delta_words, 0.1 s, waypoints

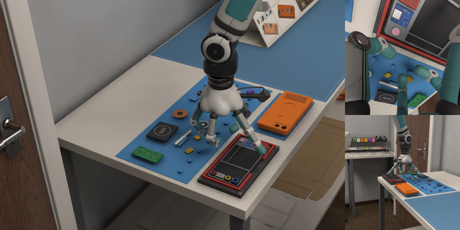R 68 836 1115, 1 100 0, -88 0 -47, 41, tips 0 -29 133, 112 -36 130, 17 23 133, -17 23 133, -113 -37 129. Base. Camera 874, -4 57 82, 100 6 0

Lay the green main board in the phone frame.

R left 15 near 2 cw 12 close 1t500500500i502499498m500500500r501500500l501500500 B500500500
